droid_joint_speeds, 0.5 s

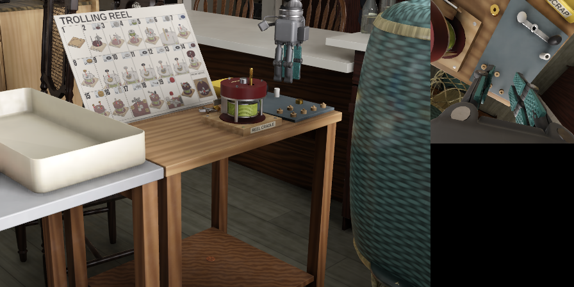R joints 160 38 20 125 -51 -58 30, 579 -273 104, 1 1 -100, 20 -98 -1, 40. Torso joints 439. Camera -363 1101 473, 62 -71 -33, -75 -66 1

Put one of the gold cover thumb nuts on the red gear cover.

[-0.03, 0.17, -0.20, 0.02, -0.23, 0.06, -0.23, 0.64, 0.000]
